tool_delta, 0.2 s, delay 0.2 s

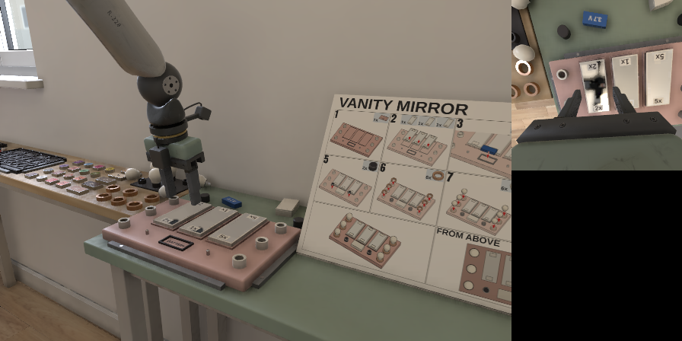R -149 270 706, 9 99 14, 82 1 -57, 59. Base. Camera 1061, 0 30 95, 100 1 0

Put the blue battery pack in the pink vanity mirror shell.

R597506519498487520500 B500500500
